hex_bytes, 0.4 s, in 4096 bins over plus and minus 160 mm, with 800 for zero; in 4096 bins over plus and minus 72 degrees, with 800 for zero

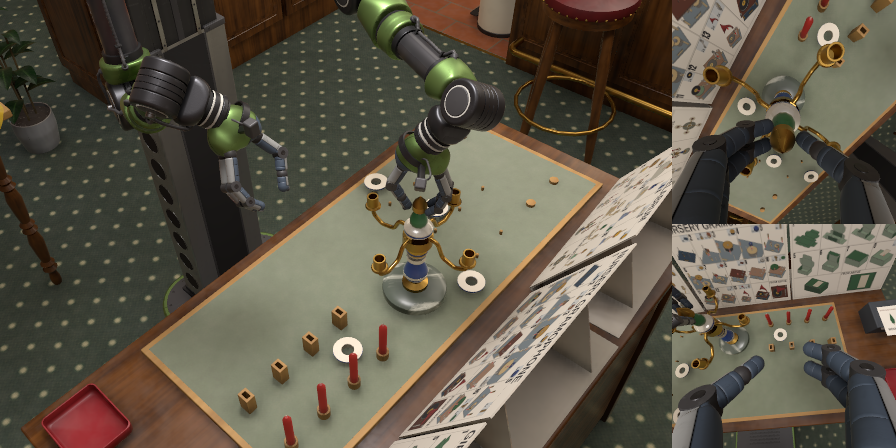R -141 754 800, 41 82 -40, -70 1 -72, 42, tips 0 -30 145, 12 29 147, -12 29 147. L 114 852 864, 0 100 0, -97 0 22, 25, tips 0 22 145, 12 -20 146, -12 -20 146. Base. Camera 1112, -3 72 69, 100 4 0

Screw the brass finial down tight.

7FD7FF7FB800800800AB58008008008008008008008008008037FF8008007FF756C668008008008007DF80F8007ED801800800800
